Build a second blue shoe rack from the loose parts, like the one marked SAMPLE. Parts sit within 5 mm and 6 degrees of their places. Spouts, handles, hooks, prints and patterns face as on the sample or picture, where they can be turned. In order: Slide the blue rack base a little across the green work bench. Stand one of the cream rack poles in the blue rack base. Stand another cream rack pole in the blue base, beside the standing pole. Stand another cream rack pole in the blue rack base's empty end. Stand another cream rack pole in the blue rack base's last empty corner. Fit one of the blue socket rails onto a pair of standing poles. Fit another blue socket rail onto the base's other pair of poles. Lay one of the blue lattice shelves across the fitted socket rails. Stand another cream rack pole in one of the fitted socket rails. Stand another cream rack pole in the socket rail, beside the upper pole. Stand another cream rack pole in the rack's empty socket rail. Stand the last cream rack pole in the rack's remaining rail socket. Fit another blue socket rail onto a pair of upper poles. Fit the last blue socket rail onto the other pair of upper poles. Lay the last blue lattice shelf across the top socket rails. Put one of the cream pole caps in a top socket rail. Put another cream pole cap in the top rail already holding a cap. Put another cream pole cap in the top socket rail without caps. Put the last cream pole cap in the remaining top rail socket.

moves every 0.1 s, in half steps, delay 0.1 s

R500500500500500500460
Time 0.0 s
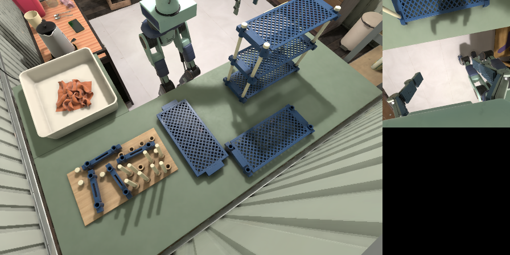C565 R574668513500600500421500438138e498557531

R492504491500500500460
R481510475500502500460
R465518452498510500460
R451526435498518500460
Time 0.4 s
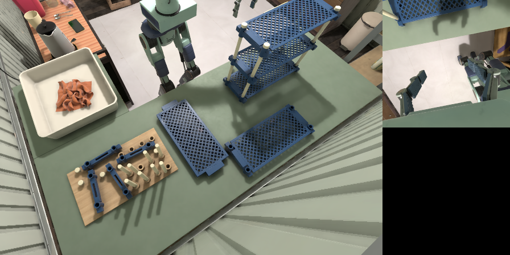C565 R571669509500600500420500440114e497556530

R443532426494524501460
R440534419490530502460
R440532421488530502460
R438532419486528503461
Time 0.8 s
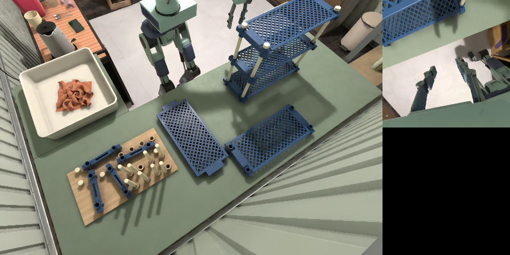C565 R559676492499600495410497457056e495555527

R440532421484522499500
R440534421481520498500
R440532421479516496500
R442532420478512492500e505502503
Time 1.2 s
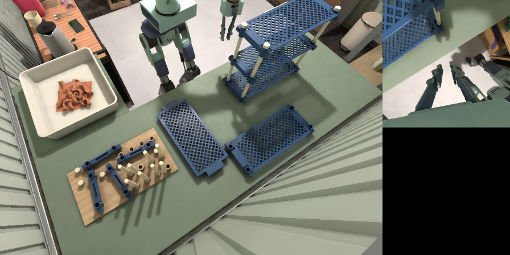C565 R546684475498599483404494473024e494555524

R443532416477510488500e510504500
R449532415477508487500
R457534411478508482500
R462534408477506478500
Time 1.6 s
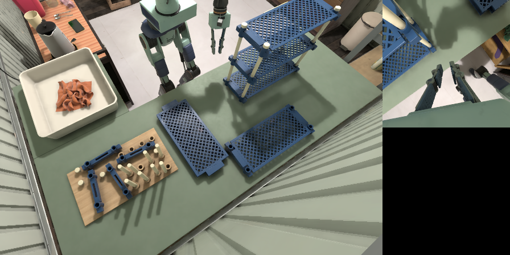C565 R535690459504595469402498480024e496556523

R473532410481504475500
R485528417485504477500
R493526420487504476500e512522420
R503526420488504472500
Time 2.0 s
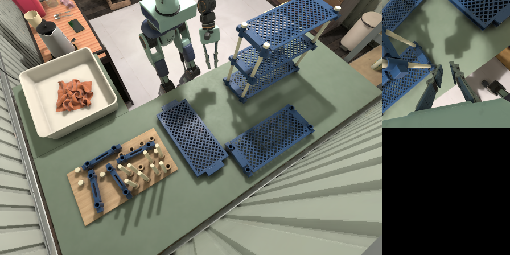C565 R528698437520587455402514485024e500558509

R511528418489504466500
R519528414490506463500
R528524419495506464500
R533522426496508464500
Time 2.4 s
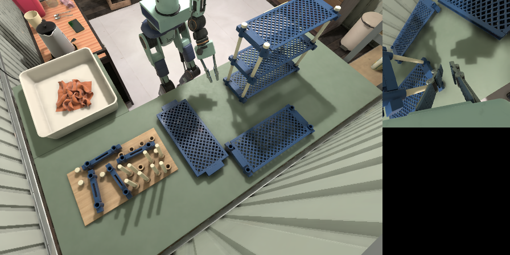C565 R531704419538576448408537487024e502566489

R535520431498508464500
R539518433500510463500
R544516436500510463500
R547516441500508463500
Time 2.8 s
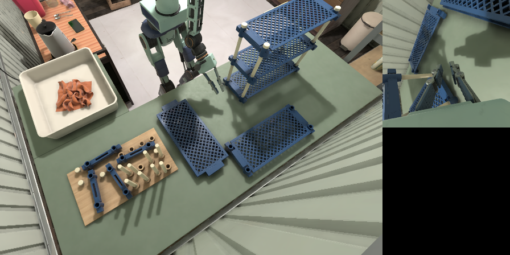C565 R539708404553564444421560493024e501578471

R546514445503508465500
R546512447505508464500
R548512449505506464500
R547512449505502464500e488566451
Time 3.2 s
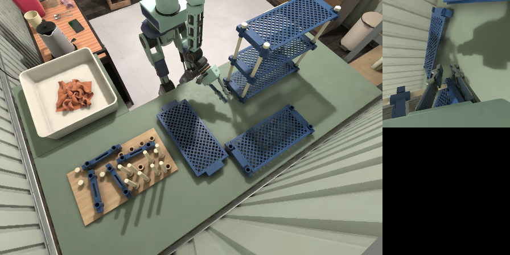C565 R549711392565549442440580499024e498591458

R548512449507500464500
R547514451507496464500
R547514451507494466500
R548514449509490465500
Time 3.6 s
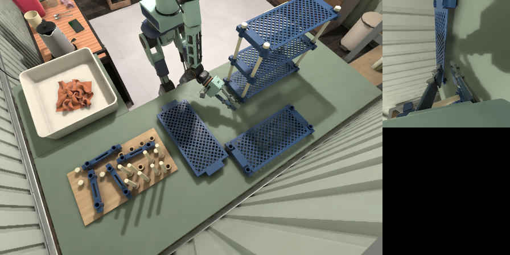C565 R559714381577533445463593504024e495606447

R550516448509488467500
R552522446507490476500
R557528443505492485500
R546526458503496493500
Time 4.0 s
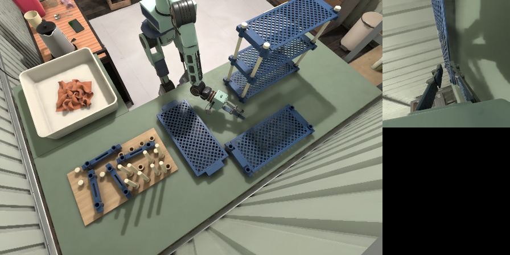C565 R570718369587518454483598508024e490626440

R528522478
R514510491
hold
hold
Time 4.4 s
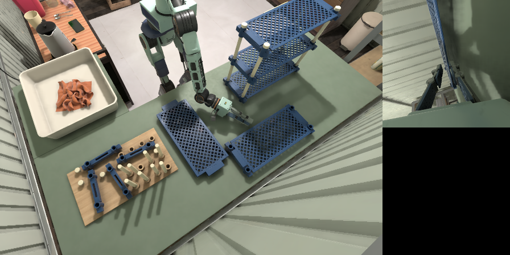C565 R575722364588517455485599508024e492637439

hold
R512508499
R524512497
R533512493
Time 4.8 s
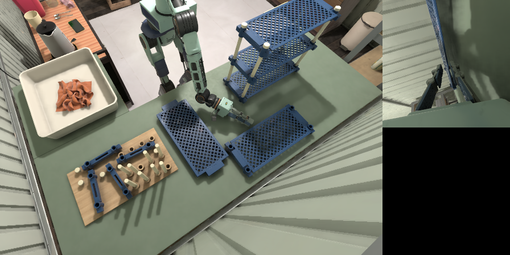C565 R577723364587517455485598508024e493637440

R535510491
R532508489
R528504488
R522500487
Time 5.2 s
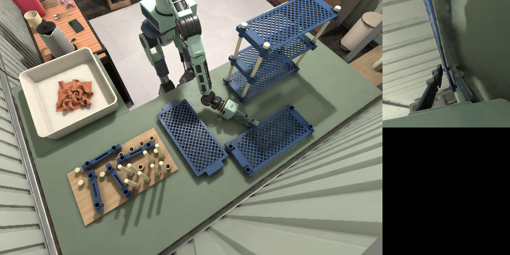C565 R585725362587517455485598508024e497643441

R514500491
hold
R502500500502500500500
R500498500502500500476
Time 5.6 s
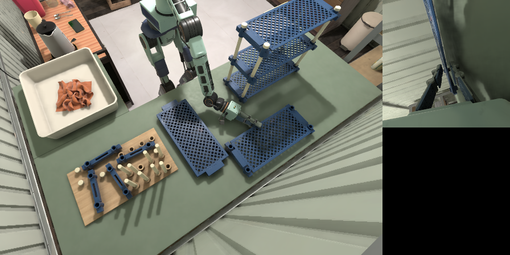C565 R587725360587517455485598508024e498645442

hold
R500500500
hold
hold
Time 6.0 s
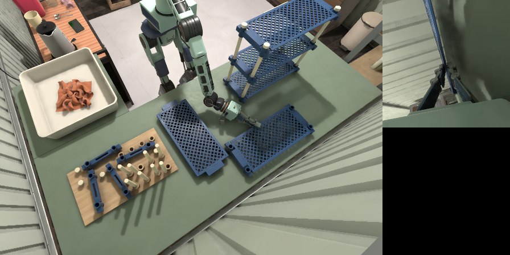C565 R587724360587517455485598509009e498645442

hold
hold
hold
R495504507
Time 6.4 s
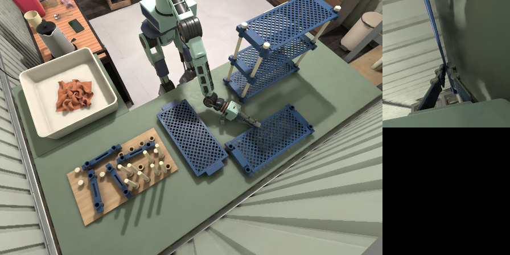C565 R587724360588515455487599508008e498646442

R491504514e504476501
R486502521e504468501
R482500530
R476502542
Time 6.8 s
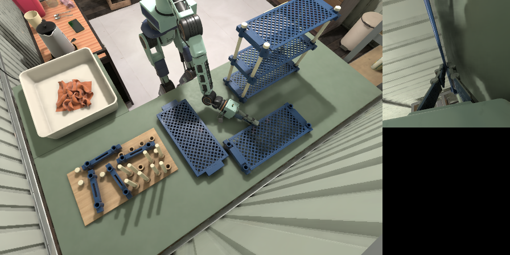C565 R585724364587516454487599508008e498644442

R472502549
R468502552
R467500548
R474500542
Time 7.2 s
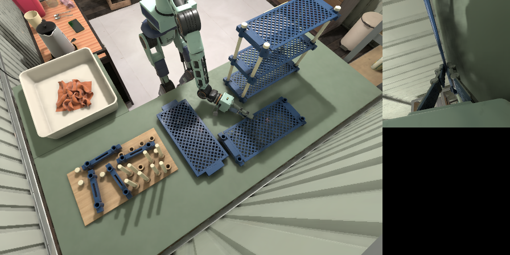C565 R578724374587516454487599508008e496636441

R482502532
R488502521
R491502514501498506516
R495502507
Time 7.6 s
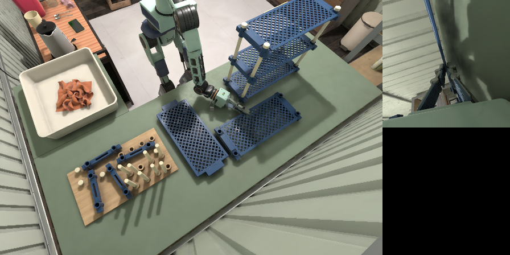C565 R574724381587516454487599508008e494632440

hold
hold
R500500500500500500500
R500500500
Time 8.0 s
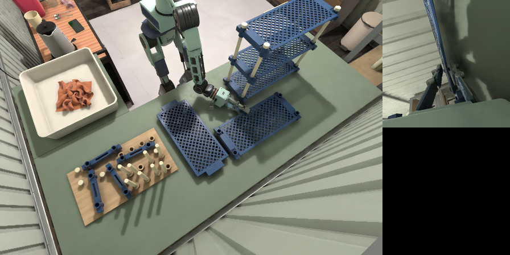C565 R574725381587518455484598509024e494631440

hold
hold
hold
R489494504
R476488513
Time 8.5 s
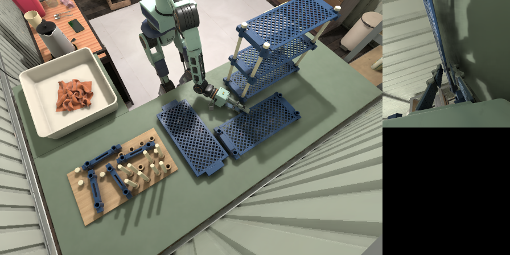C565 R574724382587518455485598509024e494631440

R463482520
R458480523
R469490517
R483502508
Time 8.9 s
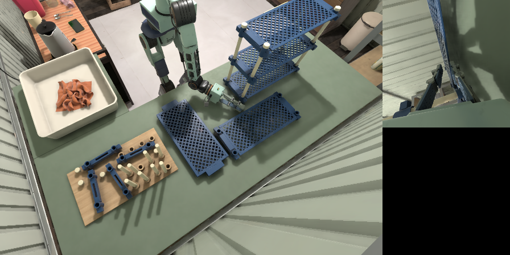C565 R566721386587518454484598509024e490625440

R495508503
hold
hold
hold
R502496500
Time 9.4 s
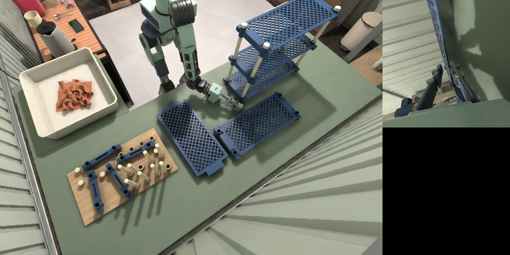C565 R564722386587518455485598509024e489625440

R500482500e507482503
R500466500e507464503
R500454500e502454502
R500450500e498450500
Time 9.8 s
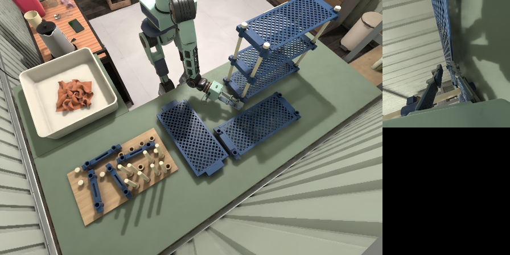C565 R564716386587518455485598509024e490621440

R500454500e498454500
R500460500e500460500
R500474500e502474498
hold
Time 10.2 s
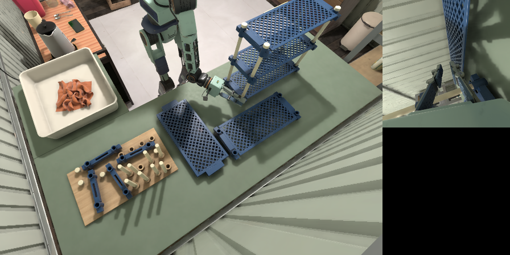C565 R564706386587518455485598509024e490611440

hold
hold
hold
hold
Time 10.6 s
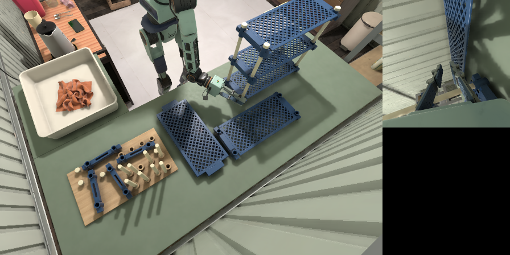C565 R564706386587518455485598509024e490610440

B502500499
B511500496
B526501490
B541501485
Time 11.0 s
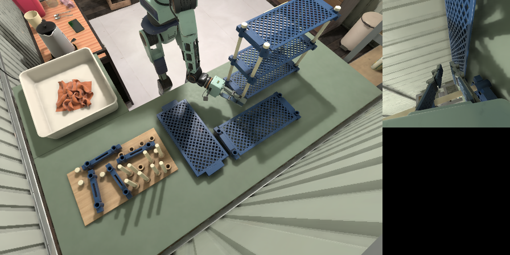C565 R565705383587517454485598509024e490609438

B551501481
B554501480
B550502482
B542501485
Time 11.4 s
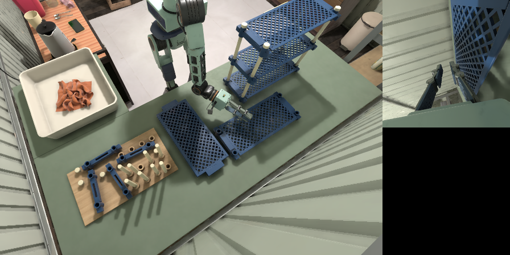C565 R570706360584518449485598510024e498609421

B527501490
B511500495
hold
hold
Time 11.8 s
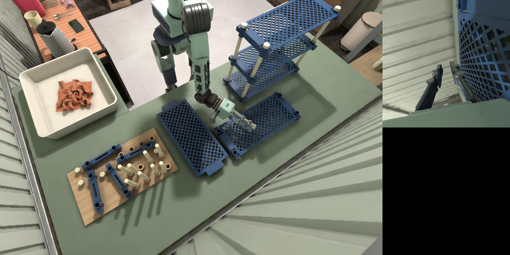C565 R572706349583518447486598510024e503609410

hold
hold
hold
R480494494499502504511
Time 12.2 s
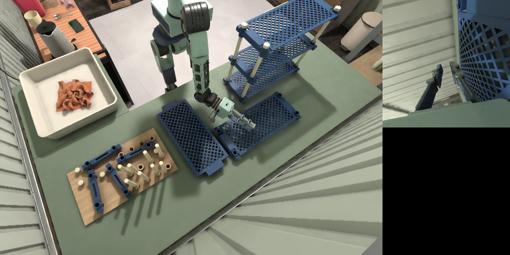C565 R572706350583518447486598510024e502609410

R463490489498504509500
R452486486494508518500
R450486484492512528500
R452486486493512532500
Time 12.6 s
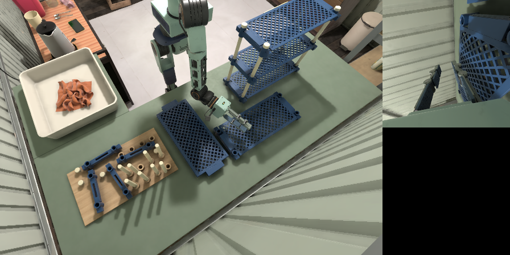C565 R564704347578524442476597508035e501604411

R454486487491512533500
R454488485491512535500
R452488486491510537500
R450486486493506536500
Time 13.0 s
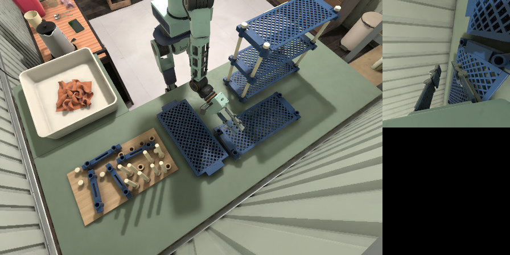C565 R553701344564538434452588504035e504591416

R452488486493504534500e526458527
R450486484493504536500e529462529
R450486486495506536500e527464529
R448484484497506535500e527466531
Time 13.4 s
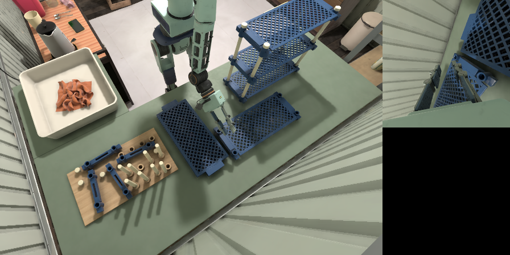C565 R542697341550550429431572502035e509582422

R445486483497506535500e527470531
R443484483500508537500
R441484484502510536500
R437480483504510536500
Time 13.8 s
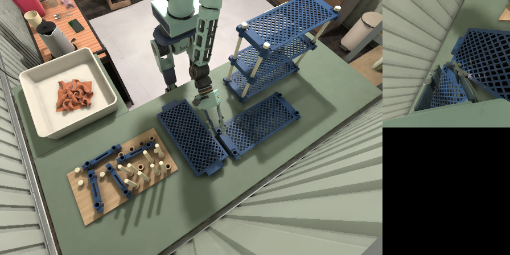C565 R530694337531561427414551505035e515575428

R435482481507510535500
R430480478511508534500
R424478477513506534500
R415476475517504531500
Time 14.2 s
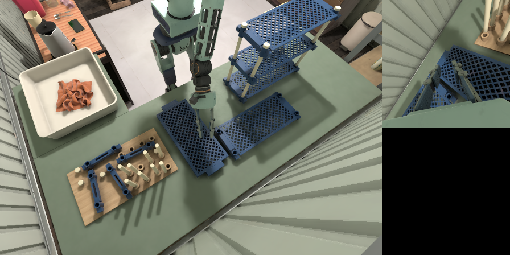C565 R515690333509571430404525513035e517570433

R413474475520500526500
R413474475519492521500
R419474476515486515500
R428476478515480511500e361496489
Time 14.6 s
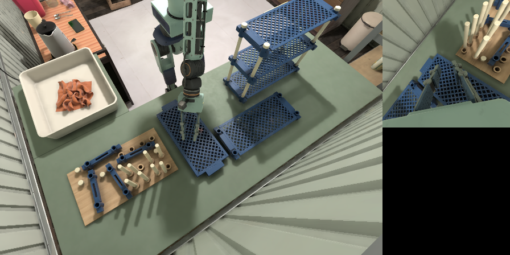C565 R498685328497579439401507513035e501565431

R434476479512472508500e356506494
R434478479511468502500e351520499
R432478480508464500500e352534505
R432480480506464499500e363548509
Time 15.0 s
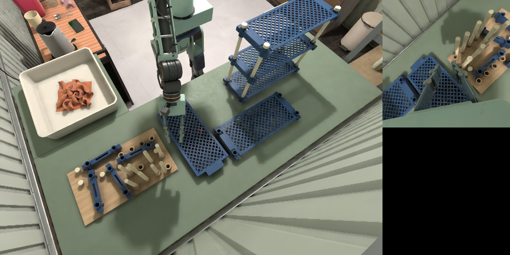C565 R481679323504585448400499491035e470567429

R425482475504468497500e379558509
R428492476502474498500e407558505
R450508484500486498500e447544501
R474514491
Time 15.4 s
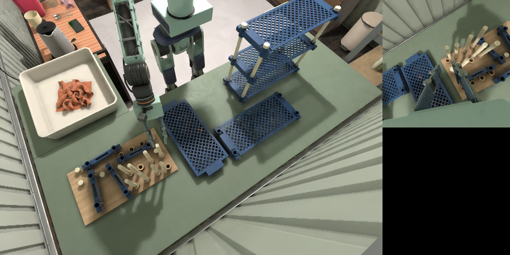C565 R465677318516587453405501470035e445578431

hold
hold
hold
R499518504
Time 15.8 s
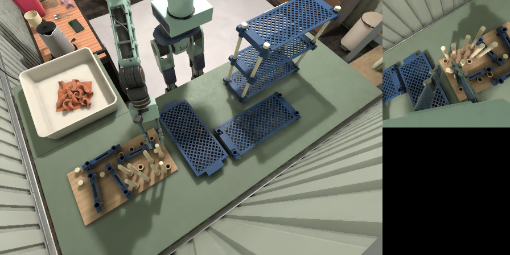C565 R463678318516586452405501469035e442581430

R497538507500500502500
R499552504
R500554502
R502540500
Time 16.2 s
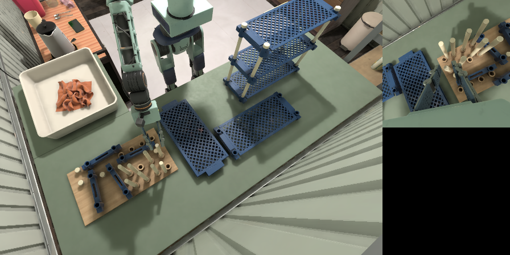C565 R463687319515587453405500469035e442584429

R502522500
R500510500
hold
hold
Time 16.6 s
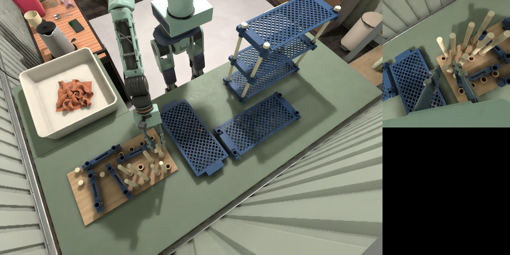C565 R463691318515587453405500469035e442587427

R500498500500500500465
hold
hold
hold
hold
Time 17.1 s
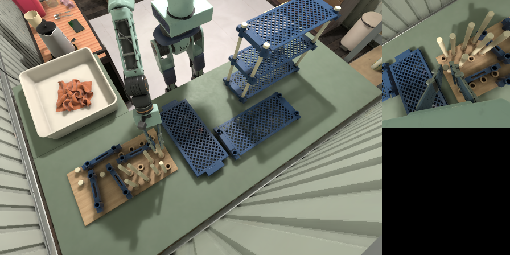C565 R463691318515587453405500469017e442587427

hold
hold
hold
R500484500
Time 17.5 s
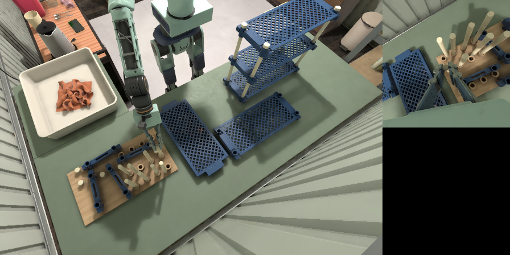C565 R463691318515587453405500469015e442587427

R500466500
R503452504
R513446505
R541452512500496500500
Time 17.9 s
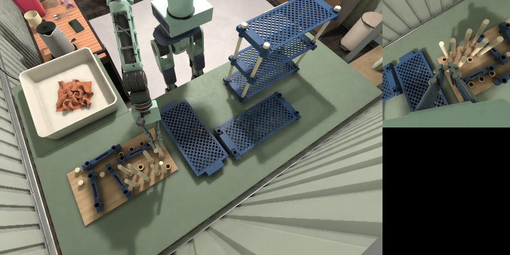C565 R463683319515587452405500470015e442583429

R570466520500492500500
R590480528500488500500
R597490533500484500500e524476505
R606494535500480500500
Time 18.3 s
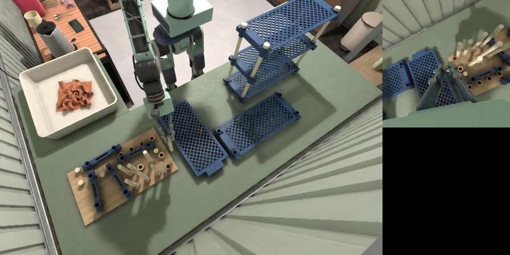C565 R479676324519587453407500463015e448574432

R601498534502480500500
R605498533502480500500
R601498532500480500500
R603498533500480498500
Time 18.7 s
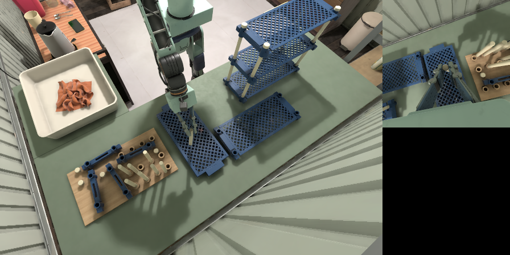C565 R502675331525587457414500450015e454570431

R604498535500480498500
R601498534502480500500
R603500533502480500500e534500487
R603500533500480500500e536502486
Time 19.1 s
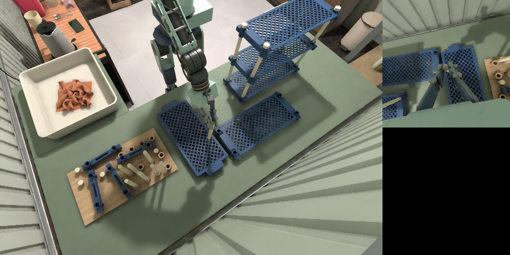C565 R525675339532587461422500437015e462568430

R601498534500480500500e538502488
R603498533500480500500e540506487
R601498532500482500500e542508487
R603498533500482498500
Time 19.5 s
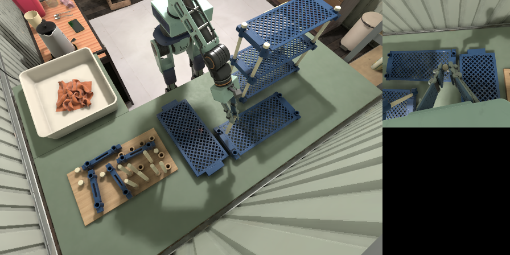C565 R547675346536587467433500426015e471569427

R606496535500480498500
R604498535500480500500
R603498533500480500500
R601500532500480498500
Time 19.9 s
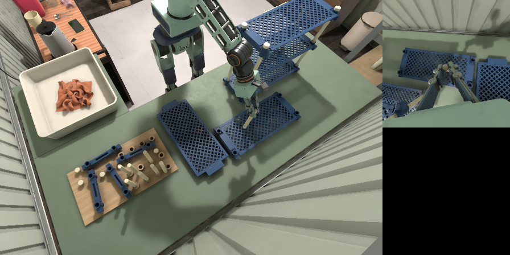C565 R571675354541587473444500417015e482571424

R599498532500480498500
R602498536500482500500
R604498535500482500500e557530488
R603498533500480498500e556536486
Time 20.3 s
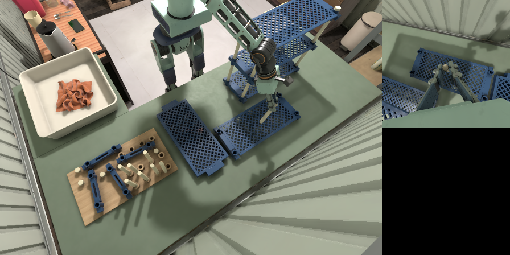C565 R593674362545587479457500410015e494576421

R601498532500480498500e559538490
R601498534500482498500e562538495
R601500534498482500500e569542500
R601500534498480500500
